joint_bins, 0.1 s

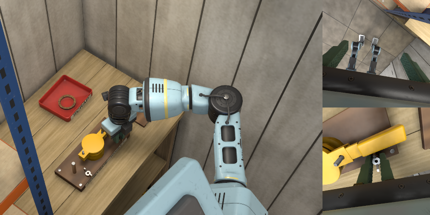R joints -5 99 30 98 97 -82 44, 439 -539 884, 0 0 -100, -52 -85 0, 16. L joints 146 6 -86 88 -65 97 -96, 430 -40 1075, 0 0 -100, 0 -100 0, 110. Torso joints 357. Base. Camera 238 244 2231, 5 -57 -82, -97 -21 8

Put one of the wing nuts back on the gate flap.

131 133 131 124 134 121 109 0 128 128 128 128 128 128 128 255 128 128 128 128
